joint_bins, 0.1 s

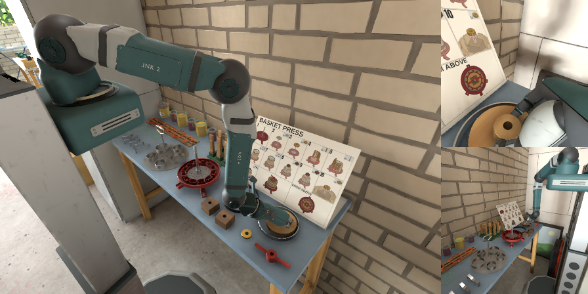R joints 51 101 86 -54 47, 395 -361 851, 54 3 -84, 5 -100 0, 22, tips 16 20 125, 15 72 126, 7 43 74. Torso joints 989. Base. Camera -139 -568 1535, 63 55 -55, 62 -78 -7

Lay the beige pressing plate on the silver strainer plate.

128 128 128 128 128 12 129 135 126 129 121 125 128 128 127 128 128 128 128
